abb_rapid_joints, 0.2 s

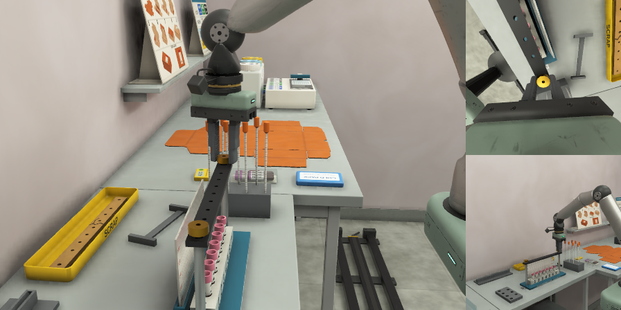R joints -21 25 -20 98 10 59 105, 549 49 176, 0 0 -100, 95 -30 0, 25. Torso joints 533. Camera 451 895 442, 9 -95 -30, -100 -9 0
MoveAbsJ [-21.1,24.6,-20.2,98.4,9.8,58.7,105.0], vmax, fine, tool0;
g_MoveTo 25.4;
Set_torso [533.0];

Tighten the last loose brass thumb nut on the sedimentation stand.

MoveAbsJ [-21.1,24.6,-20.4,98.4,9.9,58.8,105.7], vmax, fine, tool0;
g_MoveTo 40.4;
